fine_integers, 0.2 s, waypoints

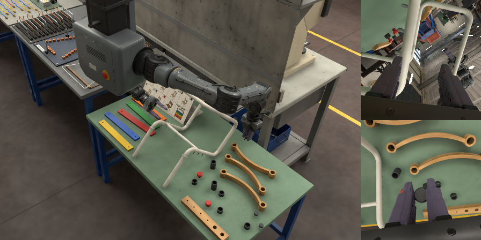R 351 -571 298, -5 6 -100, -13 -99 -5, 21. L 311 -9 144, -1 -99 -15, 69 -12 72, 56. Base. Camera -913 -1208 1593, 57 49 -66, 67 -74 3
35079,-57111,29806,-30814,2068,765,2060,31132,-945,14444,16352,6433,-5647,5614,0,0,0

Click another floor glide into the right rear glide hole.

35108,-52365,33085,-30448,1131,493,0,31140,-944,14450,16343,6416,-5630,5614,-1,17,-2
